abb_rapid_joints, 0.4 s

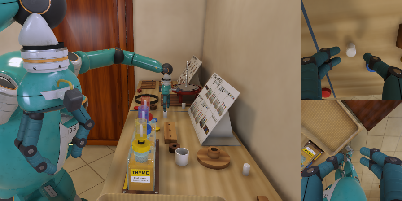R joints 73 121 -38 116 122 -100 155, 303 -430 337, 0 -1 -100, -64 -77 0, 32, tips 0 -25 145, 12 24 146, -12 24 146. L joints 76 80 -74 74 -82 75 -89, 512 485 66, 0 -1 -100, -16 -99 1, 46, tips 0 32 145, 12 -31 146, -12 -30 146. Torso joints 460. Base. Camera 461 -728 544, -3 94 -34, 100 3 0
T_ROB_R: MoveAbsJ [72.9,121.3,-37.9,116.0,121.9,-99.8,155.3], vmax, fine, tool0;
T_ROB_R: g_MoveTo 31.7;
T_ROB_R: Set_thumb [0.0,-24.7,145.1];
T_ROB_R: Set_index [11.5,24.1,146.3];
T_ROB_R: Set_middle [-11.5,24.0,146.5];
T_ROB_L: MoveAbsJ [76.1,80.2,-73.7,74.1,-82.3,75.0,-89.0], vmax, fine, tool0;
T_ROB_L: g_MoveTo 45.5;
T_ROB_L: Set_thumb [0.0,32.2,144.8];
T_ROB_L: Set_index [11.5,-30.9,146.2];
T_ROB_L: Set_middle [-11.5,-29.9,146.4];
Set_torso [460.2];
Set_base [0.0,0.0,0.0];

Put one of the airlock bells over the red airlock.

T_ROB_R: g_MoveTo 31.8;
T_ROB_R: Set_thumb [0.0,-24.1,145.0];
T_ROB_R: Set_index [11.5,24.2,146.2];
T_ROB_R: Set_middle [-11.5,23.6,146.5];
T_ROB_L: MoveAbsJ [74.1,78.8,-74.1,73.1,-82.9,72.6,-89.2], vmax, fine, tool0;
T_ROB_L: g_MoveTo 37.3;
T_ROB_L: Set_thumb [0.0,25.8,144.3];
T_ROB_L: Set_index [11.5,-26.5,145.7];
T_ROB_L: Set_middle [-11.5,-24.7,145.8];
Set_base [0.0,0.1,0.0];
